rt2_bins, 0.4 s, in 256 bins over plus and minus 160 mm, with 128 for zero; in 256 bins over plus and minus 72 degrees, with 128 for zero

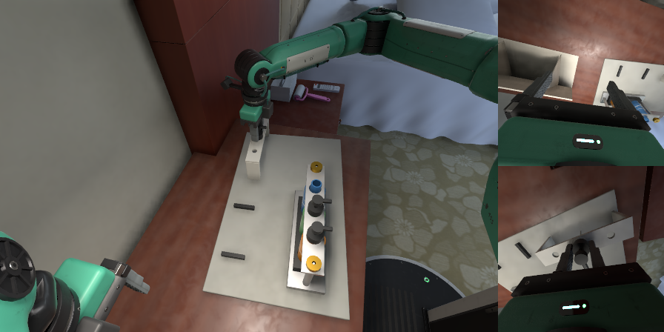R 624 -298 896, 0 0 -100, -13 -99 0, 31. L 662 252 1062, 0 0 -100, 0 -100 0, 110. Camera 472 227 1414, 22 -59 -78, -96 -26 -7

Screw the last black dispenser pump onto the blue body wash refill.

0 128 127 144 128 128 128 253 128 128 128 128 128 128 0
